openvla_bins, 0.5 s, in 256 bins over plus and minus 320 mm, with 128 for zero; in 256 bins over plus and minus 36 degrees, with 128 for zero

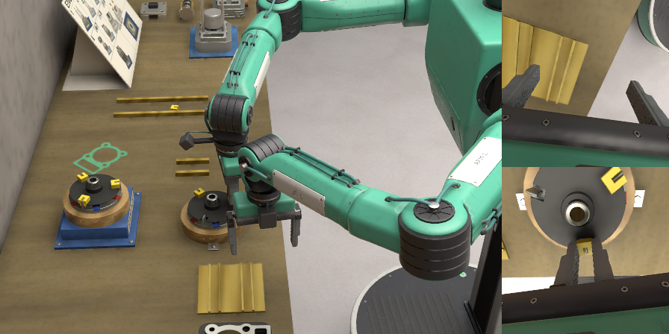R -38 61 1605, 1 80 60, -19 -58 79, 17. L 26 150 1464, 1 80 60, 98 -12 14, 110. Camera 1082, -1 -80 -60

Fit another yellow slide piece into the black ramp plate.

128 127 127 128 128 128 25 128 128 128 128 128 128 254
